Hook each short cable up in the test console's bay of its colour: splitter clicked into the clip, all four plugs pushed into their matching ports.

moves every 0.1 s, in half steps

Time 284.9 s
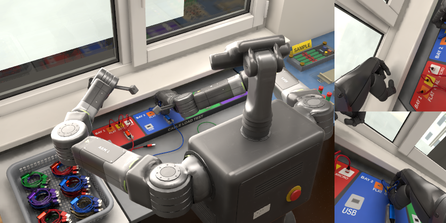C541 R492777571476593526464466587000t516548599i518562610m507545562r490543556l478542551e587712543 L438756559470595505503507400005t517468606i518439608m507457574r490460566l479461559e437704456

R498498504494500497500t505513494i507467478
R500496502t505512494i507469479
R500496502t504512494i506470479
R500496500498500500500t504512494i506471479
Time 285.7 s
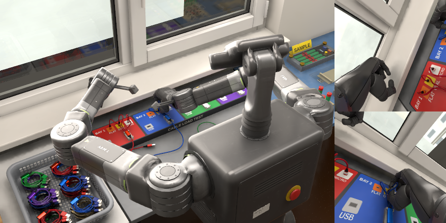C541 R492776572477595523463470588000t516543602i518558612m507545562r490543556l478542551e586710544 L438756559470595505503507400005t517468606i518439608m507457574r490460566l479461559e436704455

Rt503507498i503481487
Rt503509497i504480486
Rt503512494i504479484m500500501
Rt503515492i504478483r500500501l501500501
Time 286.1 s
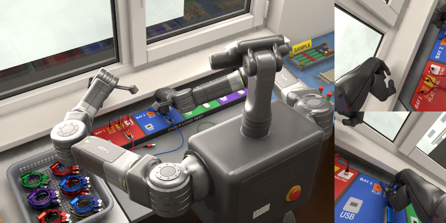C541 R492776572477595523463470588000t516541604i519556611m507545562r490543555l478542550e586710544 L438756559470595505503507400005t517468606i518439608m507457574r490460566l479461559e436704455

Rt504516491i505477482l500500501
R500500502t504514493i505480484m500500502
R498500504t502504498i502490491m500499505r500497503l501499503
R496498504t502495502i500502496m500498508r500496506l501498507
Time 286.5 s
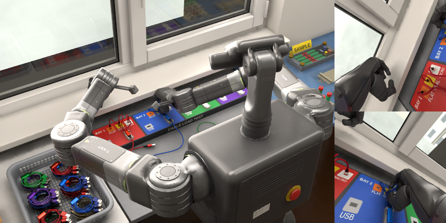C541 R492776572477595523463470588000t516541603i518556611m507545564r490542556l478542551e586710544 L438756559470595505503507400005t517468606i518439608m507457574r490460566l479461559e437704455

R498496504t502492503i500505497m500499506r500498506l501498505
R498492502498498496500t501492503i499506498
R498488500493494489500t501493502m500500502r500500502l500500503
R498486498490490483500i500502500m500500502r500500502l500500503
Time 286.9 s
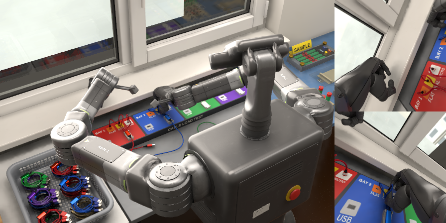C541 R491775573480596520461474588005t518532606i518561607m507544570r490540562l479540557e585708544 L438756559470595505503506400005t517468606i518439608m507457574r490460566l479461559e436704455

R500484498490490481500r500500502
R500486500490490481500t500500501m499500502r500500502
R500486498488490483500t500502500m499500502r500500502
R500488498491492487500i500499500m500500502
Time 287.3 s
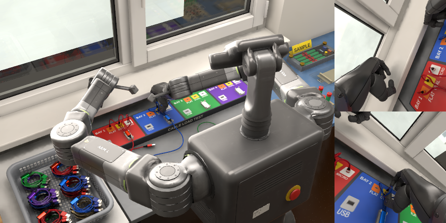C541 R491773573492599512451486586007t518531607i518562607m506543573r490540565l478540559e583702545 L438756559470595505503507400005t517468606i518439608m507457574r490460566l479461559e436704455

R500492498
hold
Rl500499500
hold
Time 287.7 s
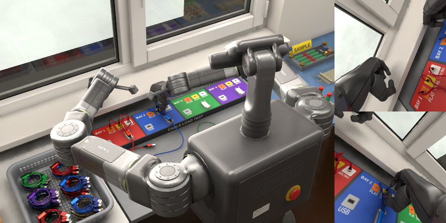C541 R491772572495599509449489586005t518532607i518561607m507543574r490540566l478539559e582701545 L438756559470595505503507400005t517468606i518439608m507457574r490460566l479461559e436704455

hold
hold
R502500500
hold
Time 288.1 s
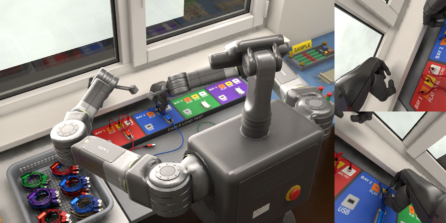C541 R491772572495599509450489586005t518533607i518561607m507543574r490540566l478539559e582701545 L438756559470595505503507400005t517468606i518439608m507457574r490460566l479461559e436704455

hold
R502498500
hold
hold
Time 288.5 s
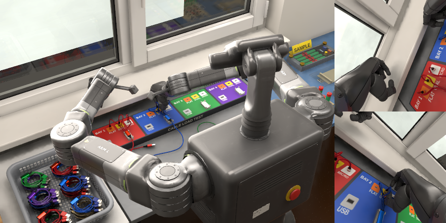C541 R492772573495599509450489586005t518533607i518561607m507543574r490540566l478539559e582701545 L438756559470595505503507400005t517468606i518439608m507457574r490460566l479461559e436704455

hold
R502498498502486500500t500499499i500502500e506492501
R500500498502470500500
R500502500500462502500t500499500
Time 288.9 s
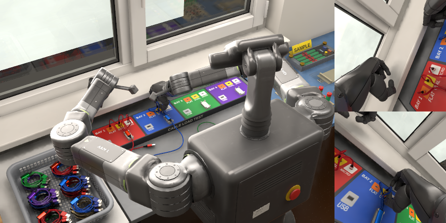C541 R491772573494599510441489580006t518532606i518562607m507543574r490540566l478539559e584700545 L438756559470595505503507400005t517468606i518439608m507457574r490460566l479461559e436704455

R500504500500460502500
R502504500500460502500
R500504500502462502500
R500508500502466500500e500486502
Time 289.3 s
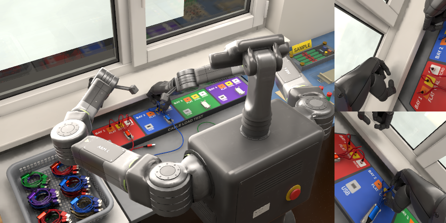C541 R491774573491599508421488561007t518532607i518563607m507543574r490540566l478539559e588699546 L438756559470595505503506400005t517468606i518439608m507457574r490460566l479461559e437704455

R498510498500470500500
R498506498500482500500
R500500500500494502500
R502498498
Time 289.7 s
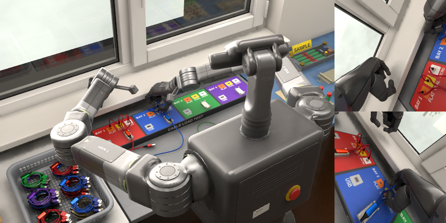C541 R491775573490599507414488549007t518532607i518563607m507543574r490540566l478539559e587697546 L438756559470595505503507400005t517468606i518439608m507457574r490460566l479461559e436704455

hold
hold
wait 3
R500498496
hold
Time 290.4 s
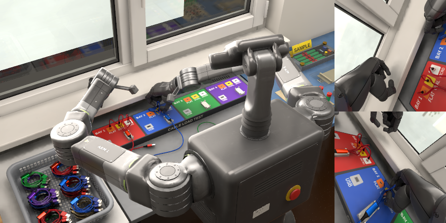C541 R491776573489599507414487549007t518532607i518563607m507543574r490540566l478539559e588698546 L438756559470595505503507400005t517468606i518439608m507457574r490460566l479461559e436704455

hold
hold
R502500496506510495500t500505500i500495500
R503500494511518491500
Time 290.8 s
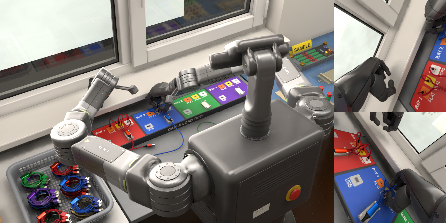C541 R491776573492599509416488552004t518534607i518561608m507543574r490540566l478539559e587698546 L438756559470595505503506400005t517468606i518439608m507457574r490460566l479461559e436704455

R501500494510516495500
Ri501495500
R502498500502502500500i501495500
Rt500501500
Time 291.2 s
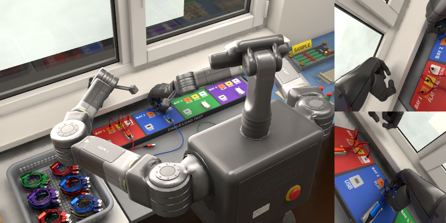C541 R491776573494599513418487556000t518536607i519555608m507543574r490540566l478539559e587700546 L438756559470595505503507400005t517468606i518439608m507457574r490460566l479461559e436704455

Rt500498500i500499500
R500498498t500501498i500498498m500500499r500501499
Rt501505496i501495497m500500497r500500497l501501497
Rt501507496i501494496
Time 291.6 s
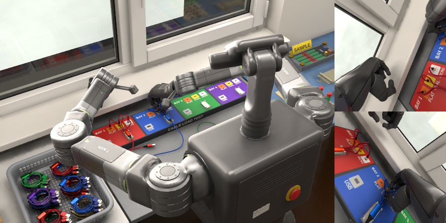C541 R491776573494599513418487556000t518537605i519554607m507543572r490540564l479539558e586700546 L438756559470595505503507400005t517468606i518439608m507457574r490460566l479461559e436704455

Rm500500497r500500497
R502496498500504500500t501511495i502490495m500500497r500500497l500500498
R502490498496516504500t502520488i504482488m500500497l500500498
R502486498495530509500t504527480i506476480m500500497r500500497l500500498
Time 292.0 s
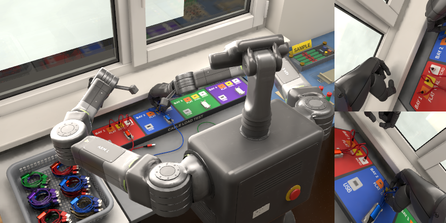C541 R491775573493599512423487563000t517537606i519553608m507544569r490540561l479540555e587700546 L438756559470595505503507400005t517468606i518439608m507457574r490460566l479461559e436704455

R504490500493542509500m500500497r500500497l501501498e494514497
R504498500491546511500t505528478i507475478m500500497l501501498e487518495
R502500500491548511500m500500497r500501498l500501498
R504504498493544509500t505528477i507474477m500500497l500501498
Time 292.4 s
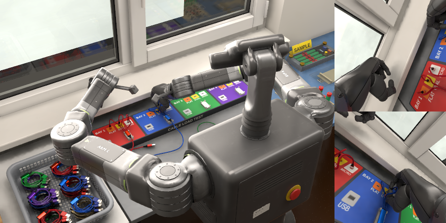C541 R491775573490599509445487583000t517538607i519554608m507544565r490540558l479541553e585704545 L438756559470595505503507400005t517468606i518439608m507457574r490460566l479461559e437704455

R502506498497526506500
R502508500500512502500t505529477m500501498r499501499l500501499
R502504500
hold
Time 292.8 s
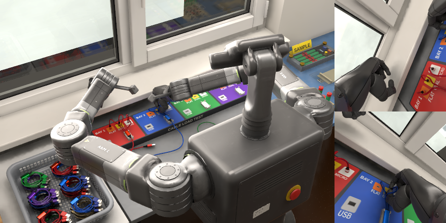C541 R492776573488599509457486589000t517538607i519554609m507545563r490542557l478542551e584707544 L438756559470595505503507400005t517468606i518439608m507457574r490460566l479461559e437704455

Ri507473475r500501499
hold
hold
R502502498
R504504498
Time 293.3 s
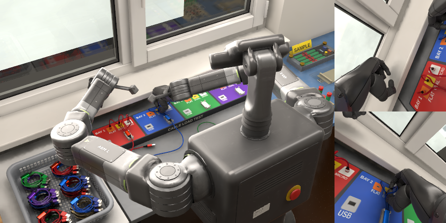C541 R492776573488599510456486589000t517538607i519554609m507545563r490542556l478542551e584707544 L438756559470595505503507400005t517468606i518439608m507457574r490460566l479461559e437704455

R502506498500500498500
R502506498
R502508498502500498500
R504510498502500498500
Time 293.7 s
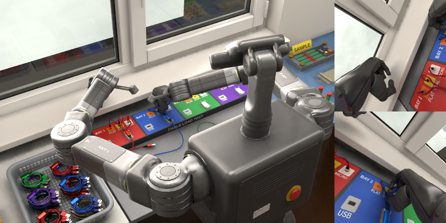C541 R492776573489599510456486589000t517538607i519554609m507545563r490542556l478542551e583707544 L438756559470595505503507400005t517468606i518439608m507457574r490460566l479461559e437704455

R504514496502500496500
R504516496
R504518496
R504520496500500496500
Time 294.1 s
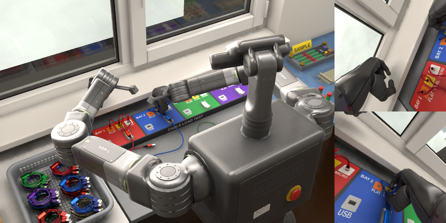C541 R492777573491599511456486589000t517539606i519555608m507545563r490542556l478542551e583707544 L438756559470595505503507400005t517468606i518439608m507457574r490460566l479461559e437704455

hold
hold
hold
hold
R506516497
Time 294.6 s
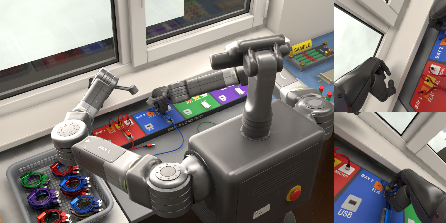C541 R492777572492599512456486589000t516539606i519555608m507545563r490542556l478542551e582707544 L438756559470595505503507400005t517468606i518439608m507457574r490460566l479461559e437704455

R506518497t507529476i508470473r500501499
R506520495t507530475i508469472
R506522495
R506524497
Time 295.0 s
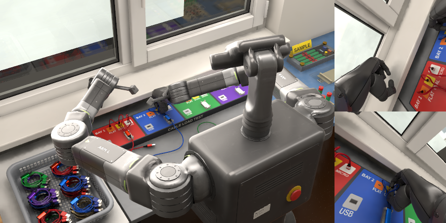C541 R492778572491599512456486589000t516542604i519558609m507545563r490543556l478542551e582708544 L438756559470595505503507400005t517468606i518439608m507457574r490460566l479461559e437704455

R508524497
R508524499t507527478i508467471
R508524499
hold
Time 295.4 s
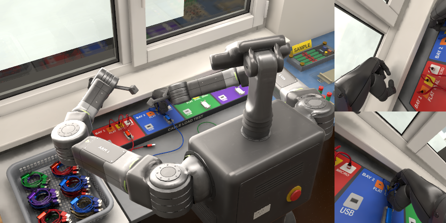C541 R492778572491599512456486589000t516543603i518559609m507545563r490543556l478542551e582708543 L438756559470595505503507400005t517468606i518439608m507457574r490460566l479461559e437704456

hold
hold
hold
R506522499
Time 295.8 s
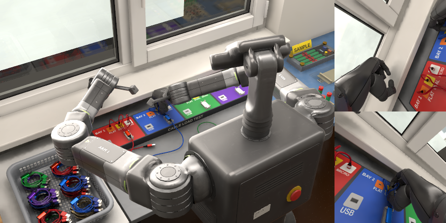C541 R492778572491599512456486589000t516543603i519559609m507545563r490543556l478542551e582708543 L438756559470595505503507400005t517468606i518439608m507457574r490460566l479461559e437704456

Rt506524482i508467473
R506516499t506522484i507468475e498502500
R504512500t506521486i507469477e498498500
R504508500t505520487i506470478
R504506500t505519487i506471479
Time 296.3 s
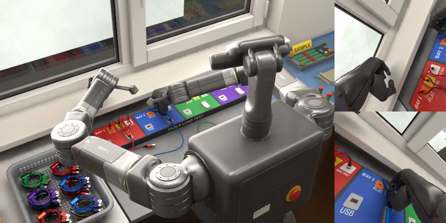C541 R492778572492599511456486589000t516542603i519558609m507545563r490543556l478542551e582707544 L438756559470595505503507400005t517468606i518439608m507457574r490460566l479461559e437704456

Rt505519487i506472479
Rt505519487
Ri506473480
Rt505519488
hold
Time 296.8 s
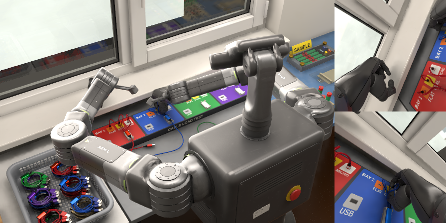C541 R492778572492599511456486589000t516542604i518557610m507545563r490543556l478542551e582707544 L438756559470595505503507400005t517468606i518439608m507457574r490460566l479461559e437704455

R502504500500498498500t504516490i505477483m500500502r500500501l500500501
R500498504499496494500t502505497i502489492m500499506r500499503l500500503
R500494504499486494500t502494501i500501497m500498508r500499506l501498504
R502494504498474500500t502492502i500505498m500499507r500498506l501497507
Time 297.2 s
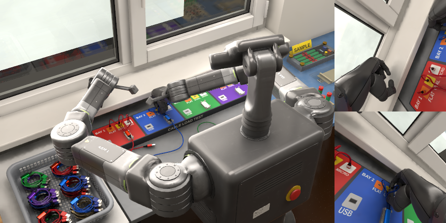C541 R492778572495599511452488587000t517539605i519556608m507543568r490542559l478541554e581706544 L438756559470595505503507400005t517468606i518439608m507457574r490460566l479461559e437704455

R504492504496458504500t501492502i499507499
R506490501496446502500m499500502r500500502l500499504e537476509
R506490499498438502500t500495501i500501500m499500502r500500502e527466510
R502488498498436502500t500497501m500500502r500500502
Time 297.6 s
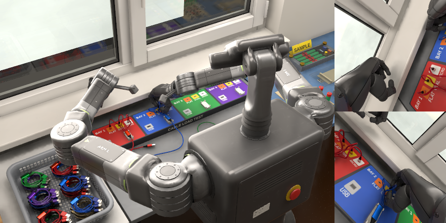C541 R492776573490599506425489565007t518531606i518562607m506543572r490541563l479539559e588701546 L438756559470595505503507400005t517468606i518439608m507457574r490460566l479461559e436704455

R500488498500444500500t500501500r500500502
R498482500500454502500m500501502r500500502
R500484500500464500500r500499501
R500484500500474502500
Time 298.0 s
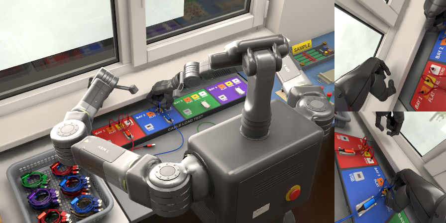C541 R492774573489599502409489539006t518532607i518561607m506543574r490541566l479539559e588694546 L438756559470595505503507400005t517468606i518439608m507457574r490460566l479461559e436704455

R500486496500484500500
R502490496t499501500
R502492498500498498500
Rt499502499
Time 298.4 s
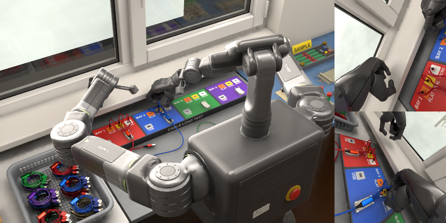C541 R492772573489599501405489530006t518532607i518561607m506544575r490540566l479539559e589695546 L438756559470595505503507400005t517468606i518439608m507457574r490460566l479461559e436704455

hold
hold
R498498496t500503500i500497500
R496498496t500504500i500496500
R495500494i500495500
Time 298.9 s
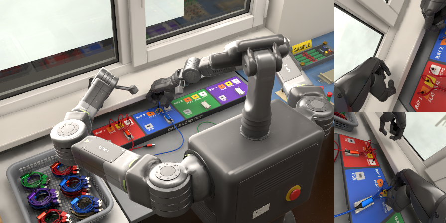C541 R491772573489599501405489530002t518535606i518559608m506544575r490540566l479539559e588695546 L438756559470595505503507400005t517468606i518439608m507457574r490460566l479461559e436704455

R495500494i501495500
R497502494i501495500
R500502496t500501500i501495500
R502504498t500502500i500495500
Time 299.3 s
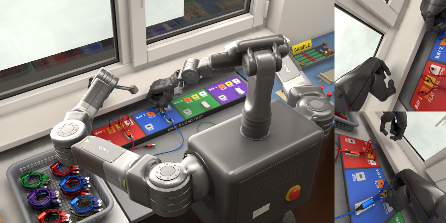C541 R491773572489599501405489530000t518537606i519554608m506544575r490540566l479539559e588695546 L438756559470595505503507400005t517468606i518439608m507457574r490460566l479461559e436704455

R504508498i500495499
R506516497t500503501e496504498
R510524495t500501499i500497498m500500499
R510530495t501507497i502492496m500500497r500501498l500500498
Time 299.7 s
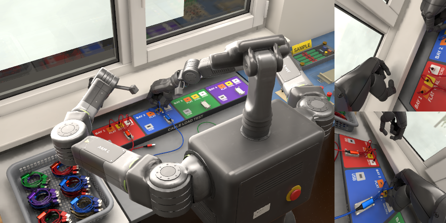C541 R491773573488599501405488530000t518538605i519553608m506544574r490540566l479539559e587695546 L438756559470595505503507400005t517468606i518439608m507457574r490460566l479461559e437704455

R509536493t502512494i503487492r500500497l501500497
R510538495t501513494i502486492m500500497
R514540497t501512495i500488494m500500497r500500497l501501497
Rm500500497r500500497
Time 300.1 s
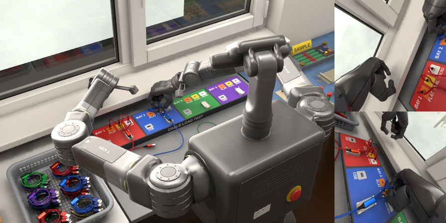C541 R491775572487599501405488530000t517539603i520551605m506544571r490540563l479539557e587696546 L438756559470595505503507400005t517468606i518439608m507457574r490460566l479461559e437704456

R512532497i502487494m500500497l500500498
Rm500500497r500500497l500500498
Rm500500497l500500498
Rm500500497r500501497l500501498
Rm500500497l500501498
hold
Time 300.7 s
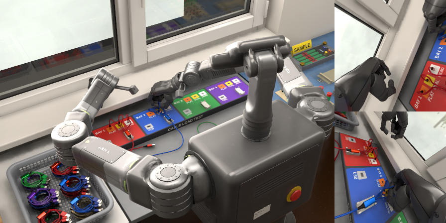C541 R491775572487599501405487530000t517539603i520551605m506544565r491541558l479540552e588696546 L438756559470595505503507400005t517468606i518439608m507457574r490460566l479461559e437704456

R510526497t502510496i502489495 Lt500503500i499497500
R506516497t501504500i500497499m500499503r499500503l501499503
R504506498t501496503i499507502m500499508r500499504l500499504
R502500498t500493503i498510502m500500506r500499508l500499507
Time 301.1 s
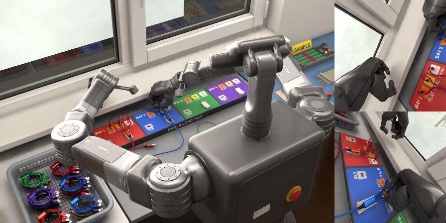C541 R491775572489599501405489530000t517539603i519552605m506543567r490541560l479540554e587696546 L438756559470595505503507400009t517470606i518436608m507456574r490460566l479461559e437704456

R502484500t500492504i498511503m500500504 L518500502500504502500
R506466501t501491504i499509502m500500502r500501503 L551504509498512502500
R515444507498506500500t501496502i500502500m500500502r500500502 L588512518496522504500
R525430510492514503500t500499500i500499500m500500502e530458503 L615516525497528506500e538504543
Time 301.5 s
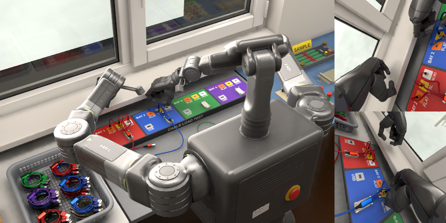C541 R492769573489599500406490531008t518530607i518564608m506543572r490540565l479539559e590693546 L447758561469595506495505400010t517471606i518436608m507456574r490460566l479461559e439705458

R540442514484526505500t500502500m500501502e540462502 L629520530497530506500e547504550
R554476523475538508500e546480502 L634520534497532506500e557508555
R563504528469548509500t500501500 L621526531497530506500e559514549
R565512530469552511500m500500501 L603532525496526504500e556516541
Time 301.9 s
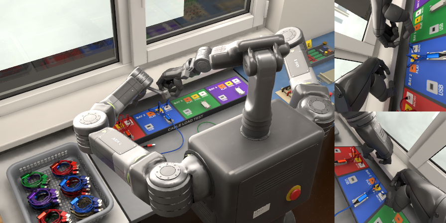C541 R502762577482598488417492555006t518532607i518562608m506544574r490540566l479539559e599687547 L473762568466593511473502404010t517471606i518436608m507456574r490460566l479461559e450706469

R561512524471548509500 L572534515498518502500
R552510519475540508500 L535534505500510500500
R535508513482528506500 L508532499
L498528498
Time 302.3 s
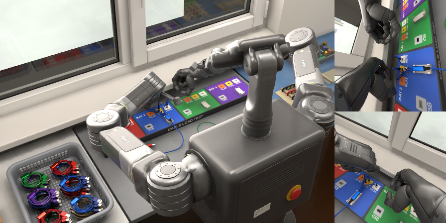C541 R513765582471593478437499578006t518532607i518562608m506543574r490540566l479539559e608687546 L483770571466593513465500406010t517471606i518436608m507456574r490460566l479461559e456710472

L498528496
L498528496
L500526498
L502524498
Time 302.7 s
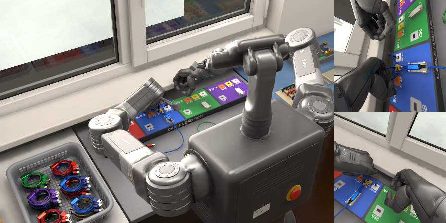C541 R513765582471593477438499578006t518532607i518562608m506543574r490540566l479539559e608687546 L483776571466593513465500406010t517471606i518436608m507456574r490460566l479461559e457713472

L500518498
L500508498
hold
hold
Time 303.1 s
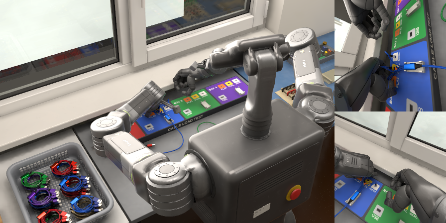C541 R513765582471593477438499578006t518532607i518562608m506543574r490540566l479539559e608687546 L483779571466593513465500406010t517471606i518436608m507456574r490460566l479461559e458715472

hold
hold
hold
L498496496
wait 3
Lt500495500i500505500
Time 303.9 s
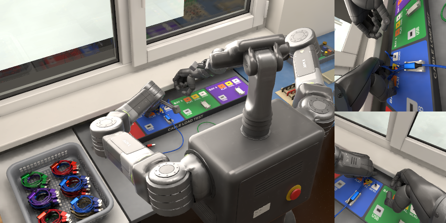C541 R513765582471593477438499578006t518532607i518562608m506543574r490540566l479539559e608687546 L483778570466593513465500406010t517470606i518436608m507456574r490460566l479461559e458715472

hold
hold
Li500505500
Lt500499500i500505500
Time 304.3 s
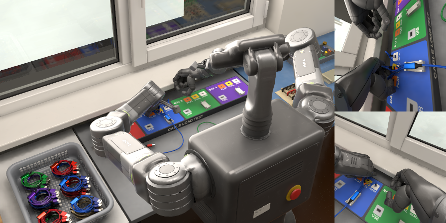C541 R513765582471593477438499578006t518532607i518562608m506543574r490540566l479539559e608687546 L483778571466593513465500406002t517465606i518442608m507456574r490460566l479461559e458715472

Lt500499500i500505500
Lt500498500i501505500
Lt500497500i501505500
Lt500497500
